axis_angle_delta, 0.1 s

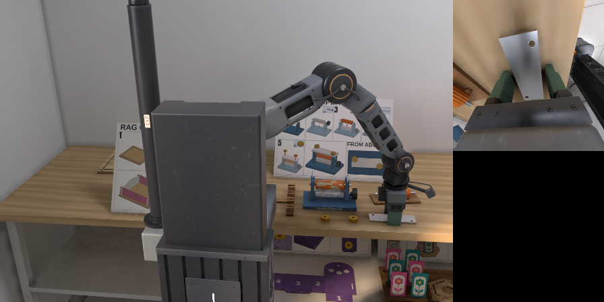R 292 -450 14, 0 0 -100, -100 -2 0, 58. Base. Camera -1130 -235 799, 91 19 -37, 19 -98 -4

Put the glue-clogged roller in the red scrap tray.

position: 0.1 0.1 0.5; gripper: 4.8
base: 0.0 0.0 0.0
